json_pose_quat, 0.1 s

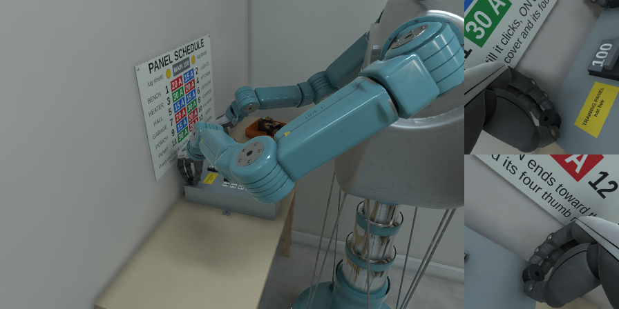R 551 -102 73, 3 0 -100, 98 -19 3, 18, tips 14 29 124, 24 62 125, 6 62 125. L 549 110 73, 3 0 -100, -90 43 -3, 18, tips 15 -30 124, 24 -63 125, 6 -63 124. Base. Camera 137 806 631, 32 -80 -51, -94 -35 -3
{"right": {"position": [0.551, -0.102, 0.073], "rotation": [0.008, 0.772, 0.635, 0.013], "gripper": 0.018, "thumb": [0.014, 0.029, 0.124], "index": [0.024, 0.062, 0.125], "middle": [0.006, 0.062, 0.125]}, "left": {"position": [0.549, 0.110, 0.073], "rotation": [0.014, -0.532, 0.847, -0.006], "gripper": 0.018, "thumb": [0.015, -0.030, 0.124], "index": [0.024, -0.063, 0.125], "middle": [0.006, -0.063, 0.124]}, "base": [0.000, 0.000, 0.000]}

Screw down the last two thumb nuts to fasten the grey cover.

{"right": {"position": [0.551, -0.101, 0.074], "rotation": [0.007, 0.873, 0.487, 0.014], "gripper": 0.003, "thumb": [0.017, 0.045, 0.119], "index": [0.023, 0.053, 0.122], "middle": [0.006, 0.054, 0.121]}, "left": {"position": [0.549, 0.109, 0.073], "rotation": [0.015, -0.380, 0.925, -0.005], "gripper": 0.003, "thumb": [0.017, -0.046, 0.119], "index": [0.022, -0.054, 0.122], "middle": [0.005, -0.057, 0.122]}}
